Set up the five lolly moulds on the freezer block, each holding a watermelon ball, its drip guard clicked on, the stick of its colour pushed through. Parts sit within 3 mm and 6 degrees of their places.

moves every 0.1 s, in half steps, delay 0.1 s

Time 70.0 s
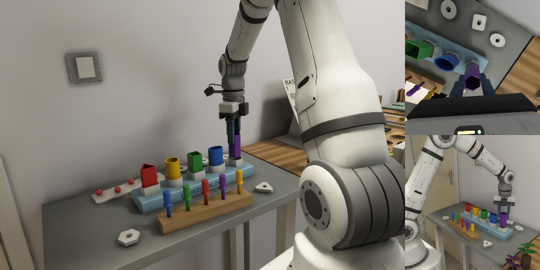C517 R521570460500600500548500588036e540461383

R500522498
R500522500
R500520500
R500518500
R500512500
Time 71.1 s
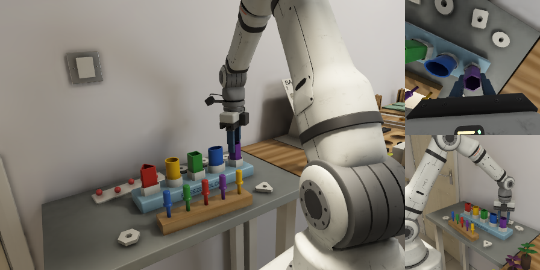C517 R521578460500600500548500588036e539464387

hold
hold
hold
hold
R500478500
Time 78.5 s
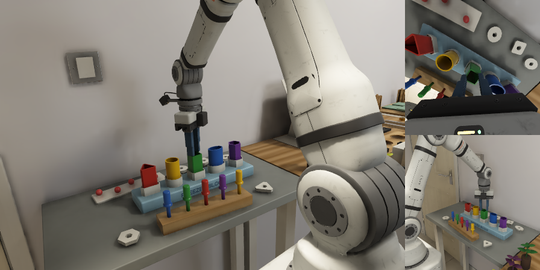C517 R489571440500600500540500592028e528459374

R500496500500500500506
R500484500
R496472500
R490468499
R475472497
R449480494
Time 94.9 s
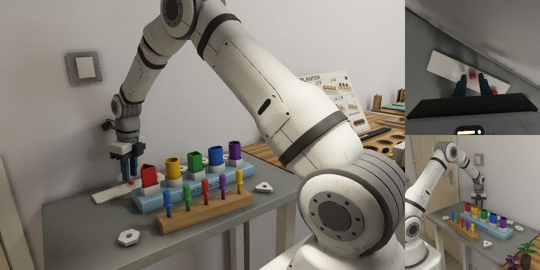C517 R437592446488599505540500592028e498482389

R500512500500500500489
R500506500
R500504500
hold
hold
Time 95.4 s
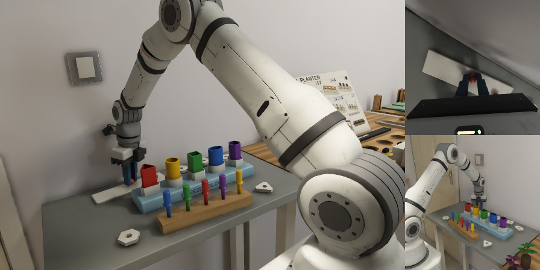C517 R437596446488599505540500592019e497483389

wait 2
R502482500
R508458501500500498500
R527428503500500498500
R551416502498500496500
R575418503498500496500
R591430503497500494500
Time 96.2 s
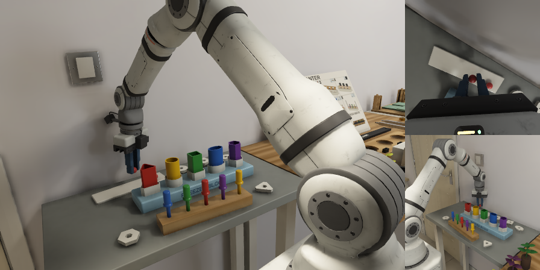C517 R442584446490599505540500592019e503477386

R603442503497500494500
R607450505497500494500
R611458505497500494500
R613462504497500494500
R616466506497500494500
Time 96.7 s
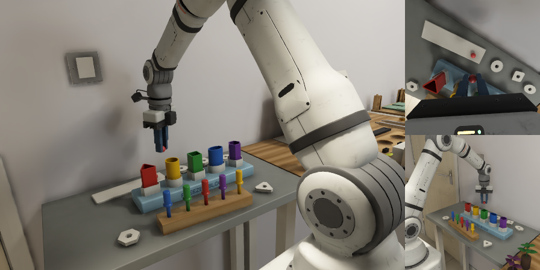C517 R467569448493600503540500592019e519465380

R616470506497500494500
R616480506497500494500
R611490505497500494500
R589502503
R559512503500500496500
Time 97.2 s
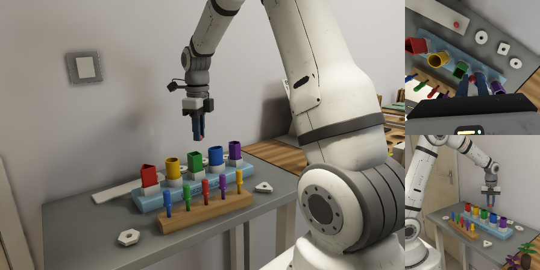C517 R496563449497600501540500592019e532459375

R531518502
R514520500
R506516499500500498500
R502514500
hold
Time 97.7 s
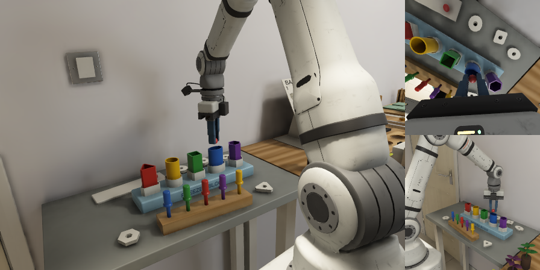C517 R505567450499600500540500592019e534459376

R500504500
hold
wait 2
R502506502
R502514502
R502516500
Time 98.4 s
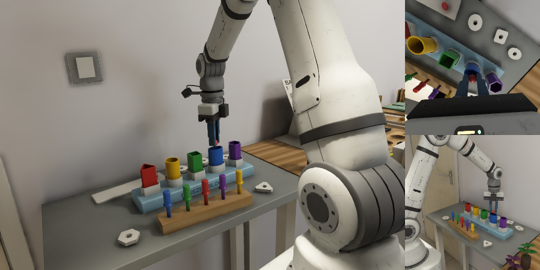C517 R505568450500600500540500592019e534459377

R500510500500500500509
R500504500
R500504500
hold
hold
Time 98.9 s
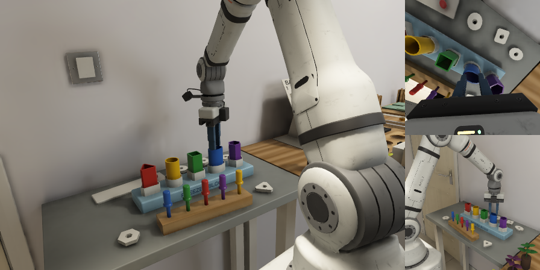C517 R505571450500600500540500592028e534460378

hold
hold
hold
R500486500500500500505
R498472500
R494466501
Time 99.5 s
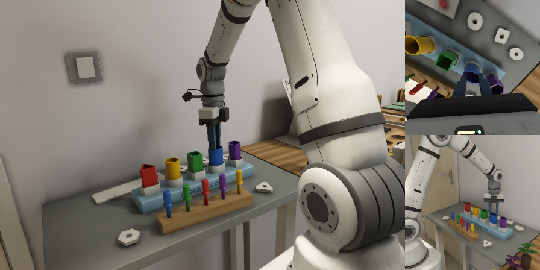C517 R505571450500600500540500592028e534460378

R486472500
R468478502
R448484504
R424496507
R406508507
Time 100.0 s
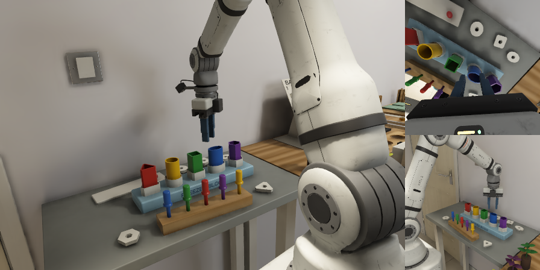C517 R499564450500600500540500592033e532459376

R396520507
R396526507500500500500
R400536508
R402542508
R408554507
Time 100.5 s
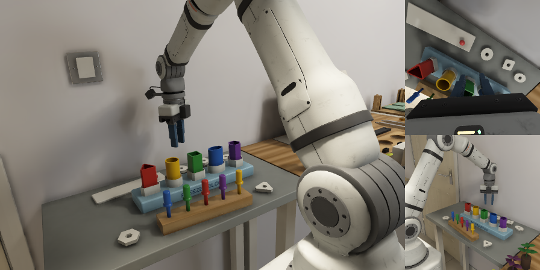C517 R474569452500600500540500592033e519466383

R418562506
R440570503
R462566503
R482552502
R492534501
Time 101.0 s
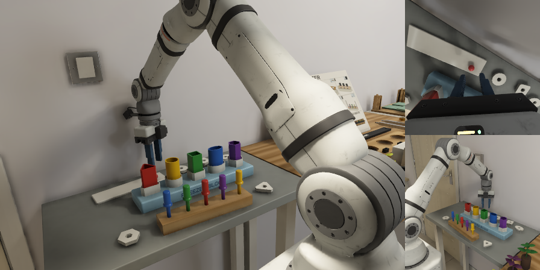C517 R456584453500600500540500592033e507478391

R498516500
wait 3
R500500500
hold
hold
R500510498
R500520498
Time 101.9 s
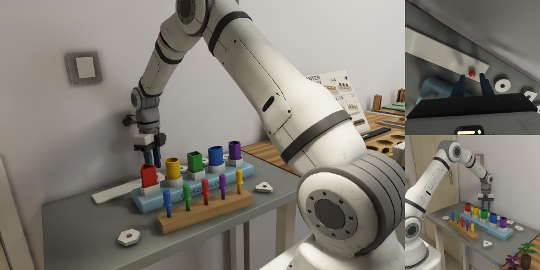C517 R455589453500600500540500592033e505480392

R500528498
R500528500
R500522500
R500514500
hold
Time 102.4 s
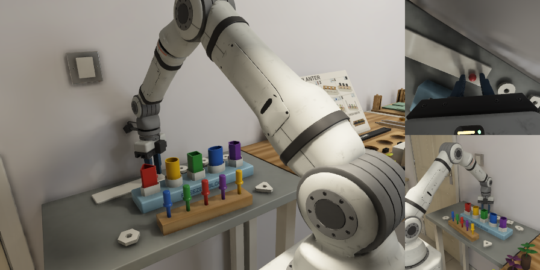C517 R455595453500600500540500592033e503483394

hold
R500500500500500500484
hold
hold
hold
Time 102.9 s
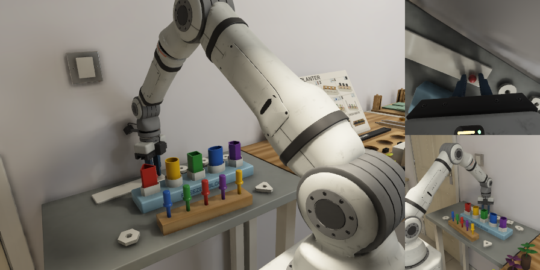C517 R455596453500600500540500592023e503483394

hold
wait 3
R502480500
R504456500
R516426502
R531412502
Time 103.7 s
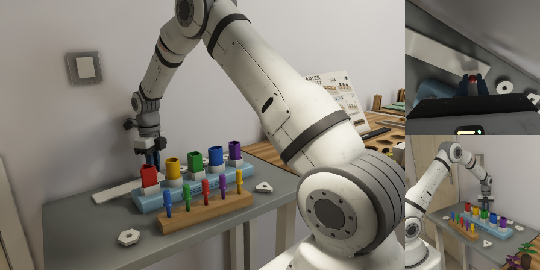C517 R456590453500600500540500592019e504481393

R555414505
R573428505
R590446507
R598460508
R604474509
